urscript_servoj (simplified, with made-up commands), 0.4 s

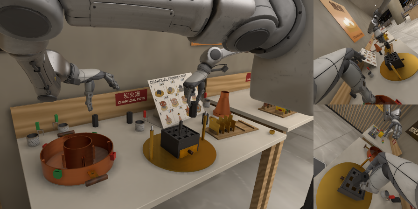R joints 68 52 -83 105 -84 39 149, 479 -38 248, 0 -1 -100, 3 100 -1, 15, tips 15 28 134, 16 70 135, 7 48 68, -11 47 60. L joints 49 90 -84 97 -1 45 62, 543 361 320, 14 -40 -90, -30 85 -43, 104, tips 8 15 130, 25 -117 132, 7 -118 133, -11 -118 129. Torso joints 860. Base. Camera -199 653 577, 76 -55 -34, -57 -82 3
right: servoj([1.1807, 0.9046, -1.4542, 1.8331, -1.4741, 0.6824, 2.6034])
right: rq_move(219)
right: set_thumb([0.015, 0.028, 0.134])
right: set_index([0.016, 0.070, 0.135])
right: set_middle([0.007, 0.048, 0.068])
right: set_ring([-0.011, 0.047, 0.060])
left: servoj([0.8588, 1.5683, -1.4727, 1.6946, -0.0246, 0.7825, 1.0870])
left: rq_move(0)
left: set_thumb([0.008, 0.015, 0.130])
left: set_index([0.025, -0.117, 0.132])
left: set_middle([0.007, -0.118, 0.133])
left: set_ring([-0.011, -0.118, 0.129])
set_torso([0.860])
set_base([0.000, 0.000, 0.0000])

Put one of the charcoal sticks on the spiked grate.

right: servoj([1.1363, 0.8162, -1.4722, 1.7403, -1.5020, 0.6517, 2.5554])
right: rq_move(254)
right: set_thumb([0.016, 0.052, 0.127])
right: set_index([0.020, 0.046, 0.127])
left: servoj([0.8585, 1.5690, -1.4721, 1.6973, -0.0241, 0.7809, 1.0867])
left: set_index([0.025, -0.117, 0.133])
set_base([0.000, 0.000, -0.0001])
